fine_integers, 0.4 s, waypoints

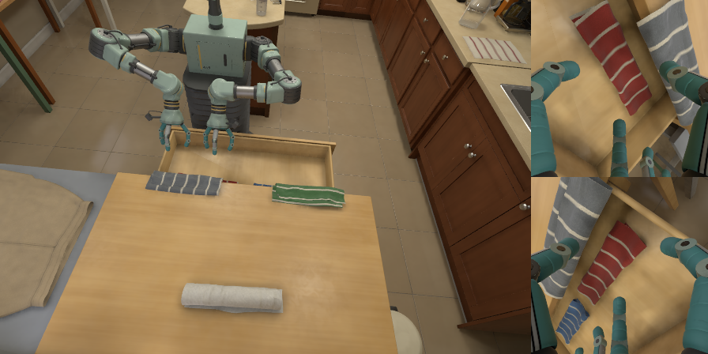R 550 -111 917, 56 0 -83, -83 0 -56, 97, tips 0 -56 147, 49 28 147, -49 28 147. L 544 78 914, 56 1 -83, 83 0 56, 95, tips 0 56 147, 48 -28 147, -48 -28 147. Base. Camera 1331 276 1848, -58 2 -82, -7 99 7
55014,-11087,91662,-18835,18816,-5694,9716,0,-5606,14665,4916,2843,14684,-4930,2838,14678,54379,7818,91365,18862,18827,5850,9545,0,5585,14668,4815,-2783,14678,-4820,-2793,14702,0,0,0

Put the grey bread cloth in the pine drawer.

64916,-11540,86326,-18425,18558,-6224,9731,0,-5624,14663,4883,2887,14686,-4903,2811,14679,64988,5419,86462,18500,18403,6290,9596,0,5611,14668,4841,-2810,14678,-4847,-2820,14701,0,11,3
